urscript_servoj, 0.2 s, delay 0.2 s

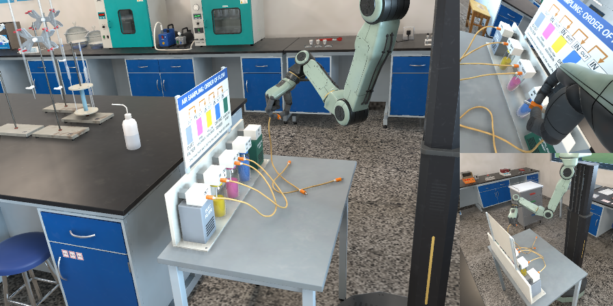R joints 44 16 103 47 -110 -68, 507 -203 286, 8 8 -99, 70 70 11, 0, tips 23 42 128, 25 68 131, 8 55 76, -13 52 67. Torso joints 832. Base. Camera -85 1458 895, 41 -82 -39, -91 -41 -9
servoj([0.7633, 0.2780, 1.8049, 0.8195, -1.9170, -1.1907])
rq_move(255)
set_thumb([0.023, 0.042, 0.128])
set_index([0.025, 0.068, 0.131])
set_middle([0.008, 0.055, 0.076])
set_ring([-0.013, 0.052, 0.067])
set_torso([0.832])
set_base([0.000, 0.000, 0.0000])

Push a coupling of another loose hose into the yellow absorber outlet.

servoj([0.7924, 0.3225, 1.9657, 0.9314, -1.8709, -0.7821])
set_thumb([0.026, 0.065, 0.115])
set_index([0.029, 0.047, 0.116])
set_middle([0.008, 0.054, 0.076])
